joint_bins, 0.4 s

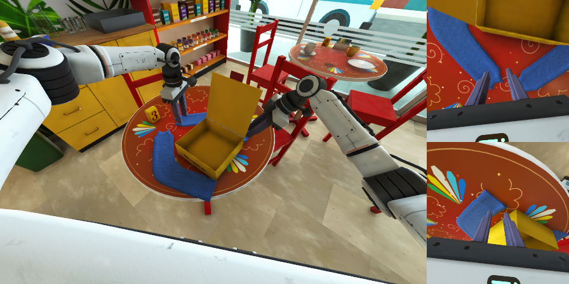R joints 56 21 -44 71 73 -86 -55, 574 -70 808, 4 51 -86, -100 4 -3, 29. L joints 94 24 -111 54 -75 77 -73, 611 237 810, 0 0 -100, -99 17 0, 42. Torso joints 290. Base. Head 9 52. Camera 145 13 1252, 61 10 -78, 16 -99 0

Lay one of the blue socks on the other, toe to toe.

131 124 126 120 128 125 125 57 126 128 128 128 127 126 128 83 128 128 128 128 128 128
